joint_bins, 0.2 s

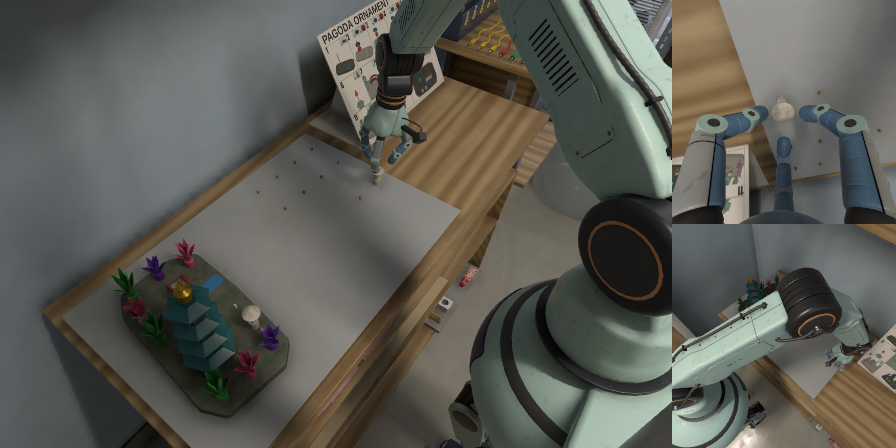R joints 29 51 92 12 34 -90, 485 -255 841, 5 7 -100, 64 76 9, 42, tips 0 -29 146, 25 14 146, -25 14 146. Torso joints 322. Base. Camera 77 422 1516, 41 -52 -75, -79 -61 0

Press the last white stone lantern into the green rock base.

128 130 128 128 127 128 75 128 128 128 128 128 128 128 128 128 128 128 128 128
